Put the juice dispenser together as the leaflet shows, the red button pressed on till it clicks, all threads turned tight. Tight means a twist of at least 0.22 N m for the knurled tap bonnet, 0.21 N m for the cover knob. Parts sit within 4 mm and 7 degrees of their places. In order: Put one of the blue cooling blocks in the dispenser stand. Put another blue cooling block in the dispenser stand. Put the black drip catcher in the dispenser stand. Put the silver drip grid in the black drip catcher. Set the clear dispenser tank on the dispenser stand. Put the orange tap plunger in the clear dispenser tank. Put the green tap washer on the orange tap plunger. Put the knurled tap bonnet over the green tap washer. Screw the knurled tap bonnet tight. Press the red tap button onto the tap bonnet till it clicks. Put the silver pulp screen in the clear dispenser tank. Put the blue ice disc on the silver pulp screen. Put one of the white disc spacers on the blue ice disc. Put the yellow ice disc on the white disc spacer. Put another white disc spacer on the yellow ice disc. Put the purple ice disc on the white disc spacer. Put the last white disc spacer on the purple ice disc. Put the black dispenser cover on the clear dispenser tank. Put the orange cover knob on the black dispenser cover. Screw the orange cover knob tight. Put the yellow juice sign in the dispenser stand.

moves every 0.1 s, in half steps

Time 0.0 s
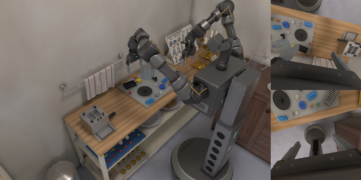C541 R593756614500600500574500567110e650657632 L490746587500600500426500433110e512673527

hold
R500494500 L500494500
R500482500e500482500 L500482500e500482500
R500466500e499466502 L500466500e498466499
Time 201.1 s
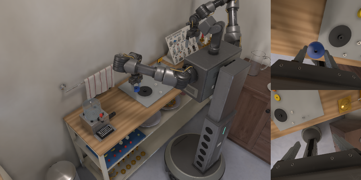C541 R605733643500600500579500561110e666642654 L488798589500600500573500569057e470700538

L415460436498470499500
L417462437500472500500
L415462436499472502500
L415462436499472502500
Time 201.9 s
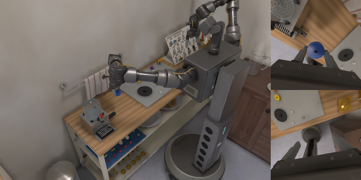C541 R605733643500600500579500561110e666642654 L452781561500600500537500593057e467695505

L415460436499472502500
L415462436499472502500
L417462437499470502500
L420464439499472502500e503484499
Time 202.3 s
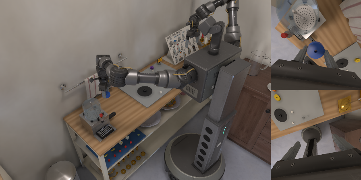C541 R605733643500600500579500561110e666642654 L434773547500600500516500599057e468694499

L426466445497476501500e504478512
L436468455499480502500e500484517
L450476464499482502500e500488517
L465484474499488502500e499488519
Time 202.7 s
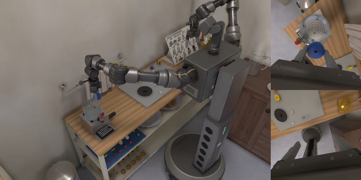C541 R605733643500600500579500561110e666642654 L421767537500600500501500600057e469691501

L473488482499492502500
L487492491
L497496498500498500500
hold
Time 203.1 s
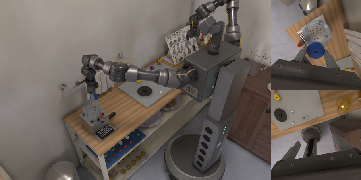C541 R605733643500600500579500561110e666642654 L418765535500600500497500600057e469690503

hold
L500500500
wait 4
L484506499
L467514499
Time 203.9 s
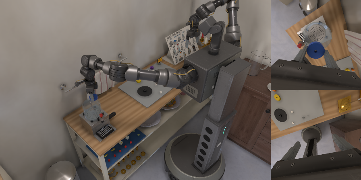C541 R605733643500600500579500561110e666642654 L416766534500600500497500600057e468690505

L462518499
L467516499
L479514498
L493514500
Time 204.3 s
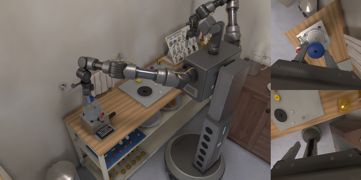C541 R605733643500600500579500561110e666642654 L410770534500600500497500600057e467693514

L500514500
L501512498
L501512498
L500512500
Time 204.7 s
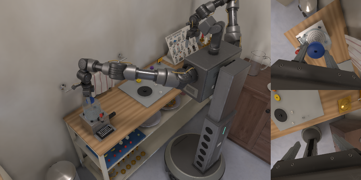C541 R605733643500600500579500561110e666642654 L410773534500600500497500600057e467695513

hold
hold
hold
hold
hold
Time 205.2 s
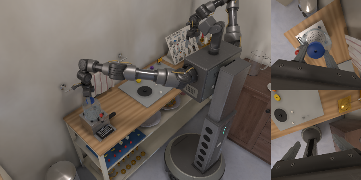C541 R605733643500600500579500561110e666642654 L410773534500600500497500600057e467696513

L500520500
L500538500
L500548500
L500548500
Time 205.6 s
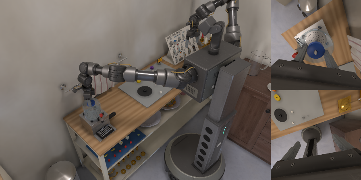C541 R605733643500600500579500561110e666642654 L410781534500600500497500600057e466699513

L501550498
L501548498
L500546500
L502542501
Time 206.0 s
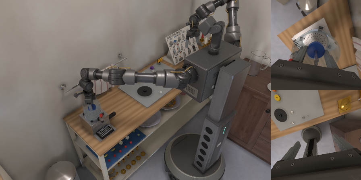C541 R605733643500600500579500561110e666642654 L410792534500600500496500600057e465705512

L502532501
L500518500
L500508500
hold
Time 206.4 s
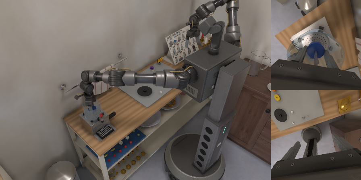C541 R605733643500600500579500561110e666642654 L410795534500600500497500600057e465708513

hold
hold
L500498500500500500510
hold
hold
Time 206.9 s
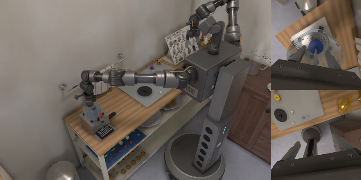C541 R605733643500600500579500561110e666642654 L410795534500600500497500600067e465708513

hold
L501488498
L500466500
L500436500
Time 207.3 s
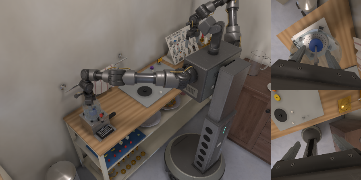C541 R605733643500600500579500561110e666642654 L409791534500600500496500600067e465706512

L502412501
L507402504
L513402513498504499500
L530430530498508499495
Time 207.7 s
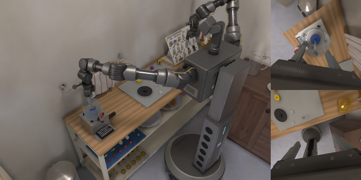C541 R605733643500600500579500561110e665642654 L411771536500600500498500600067e467695513

L552478555500512500500
L568516567500516500500
L572528572500516500500
L572530575501516498500
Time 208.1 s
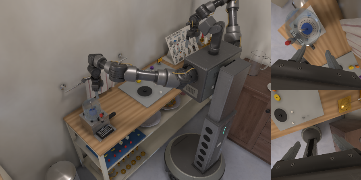C541 R605733643500600500579500561110e666642654 L423773548499600499508501600067e467693508

L572530575501518498500
L572530575501518498500
L574528576501516498495
L570528571500516500500
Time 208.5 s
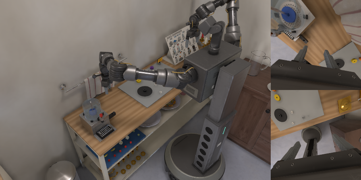C541 R605733643500600500579500561110e666642654 L441779566500600499522501598057e467696513

L566528566500516500495
L557524558501514498500e502500540
L547518548501510498495e503500536
L536512536501508498500
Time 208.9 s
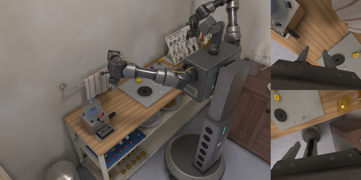C541 R605733643500600500579500561110e666642654 L452784578500600499531501595047e467696521

L525508524501506498495
L514506512
L505502503500502500496
L502500501
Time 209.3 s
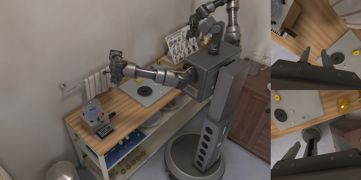C541 R605733643500600500579500561110e666642654 L455785580500600500533500594038e467697524

hold
hold
B500500497
B500500487
B500500473
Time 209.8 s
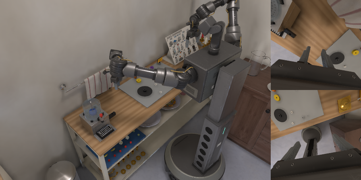C541 R606733643500600500580500560110e667642653 L455785582500600500534500594038e467697526

R503500502 L502498504 B500500459
B500500448
L504498505 B500500439
R503500499 B500500431
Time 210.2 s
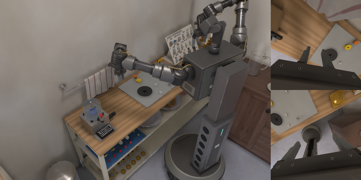C541 R622733645500600500588500547110e684642646 L463785607500600500548500588038e467697549

B500500426
R501500498 L500500500 B500500425
R503500499 B500500427
B500500431
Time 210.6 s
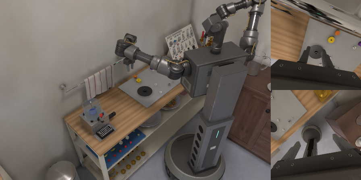C541 R646733642500600500596500527110e706642629 L482785640500600499566500575038e473697583

B500500435
B500500446
B500500457
L497500498 B500500470
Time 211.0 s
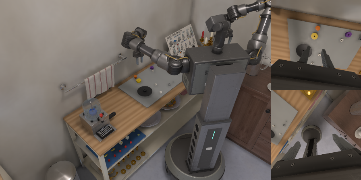C541 R663733636500600500599500510110e720642614 L502785662500600499578500563038e483697608

R496500499 L497500498 B500500484
R494500501 L495500497
hold
hold
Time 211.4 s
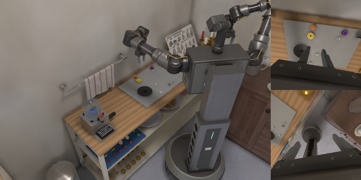C541 R665733635500600500600500508110e722642611 L504785665500600499579500561038e485697611

hold
hold
L514518512
L525538527500498500500
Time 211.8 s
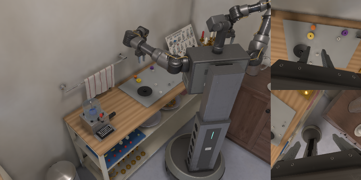C541 R665733635500600500600500508110e722642612 L505786666500600500579500561038e485698612

L539560543500496500500
L548574551500494500500
L554582556500494500500
L554580556502494501500
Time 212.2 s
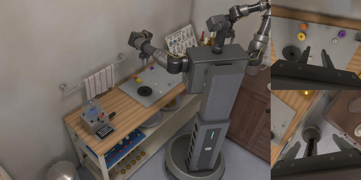C541 R665733636500600500600500508110e722642612 L515801676500600499577501564038e496707624

L554580556502494501500
L554580556
L552578555500496500500
L548572551502494501500
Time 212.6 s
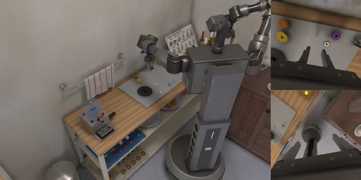C541 R665733635500600500600500508110e722642612 L526818688500600499575501566038e513720636

L541562542
L533548534503496499500
L522532524
L513520516
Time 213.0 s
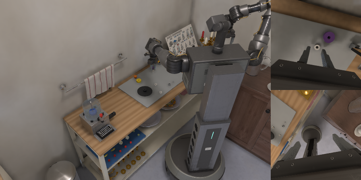C541 R665733635500600500600500508110e722642612 L533829695500600499573500569038e528730640

L506510509
hold
L498500499
hold
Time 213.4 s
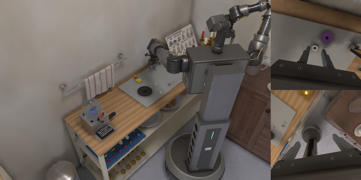C541 R665733635500600500600500508110e722642612 L534830696500600500573500569038e530732641

hold
hold
hold
L497512498
L495524497
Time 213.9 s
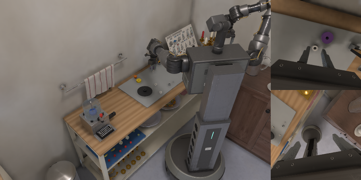C541 R665733635500600500600500508110e722642612 L534831696500600500573500569038e530732641

L495526497
L500518500
hold
L501504498
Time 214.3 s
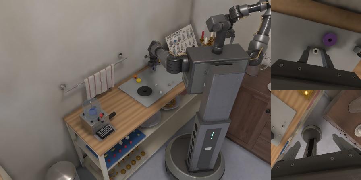C541 R665733635500600500600500508110e722642612 L533835696500600500573500569038e532736641

hold
L500500500500500500495
hold
L500500500500500500495
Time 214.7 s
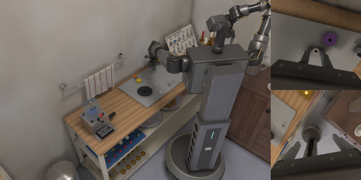C541 R665733635500600500600500508110e722642612 L534835696500600500573500569033e532736641

L500500500500500500495
L500498500500500500495
L500498500500500500495
L500500500500500500495
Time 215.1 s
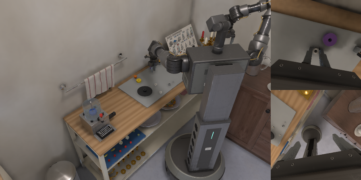C541 R665733635500600500600500508110e722642612 L534835696500600500573500569023e532736641

L500500500500500500495
hold
L500500500500500500495
hold
L500500500500500500504
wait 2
L497478498
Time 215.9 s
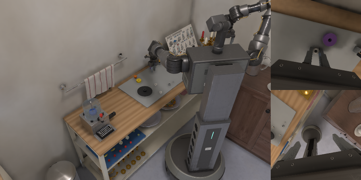C541 R665733635500600500600500508110e722642612 L534835696500600500573500569021e532736641

L494454494500498500500
L482432481500492500500
L469424464500488500500e412428477
L456420454498486499500
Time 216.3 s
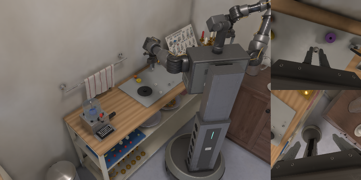C541 R665733636500600500600500508110e722642612 L530822692500600500569500572021e519724638

L452424446498486499500
L450426445498484499500
L449426447498484499500
L449426447498484499500
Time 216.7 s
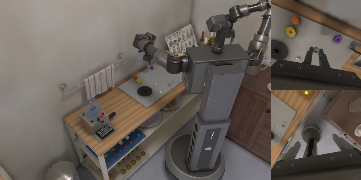C541 R665733635500600500600500508110e722642612 L521808682500600500562500578021e500712628

L449426447500484500500
L452430449499484502500e450444449
L457436452497486501500e461446454
L466448460498488499500e467460459
